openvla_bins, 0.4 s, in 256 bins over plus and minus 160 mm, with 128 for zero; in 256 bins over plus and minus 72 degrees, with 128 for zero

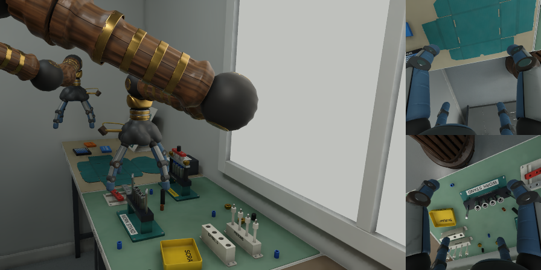R -193 128 983, -3 98 20, 62 -14 78, 195, tips 0 -110 179, 110 0 179, 0 110 179, -110 0 179. L -621 -62 1549, -4 98 20, 88 13 -46, 195, tips 0 110 179, 110 0 179, 0 -110 179, -110 0 179. Camera 520, 4 -98 -20

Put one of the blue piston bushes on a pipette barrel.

126 126 122 128 125 127 220 128 139 128 115 128 128 128 115 128 141 128 128 128 128 128 128 128 128 255 128 128 128 128 128 128 128 128 128 128 128 128
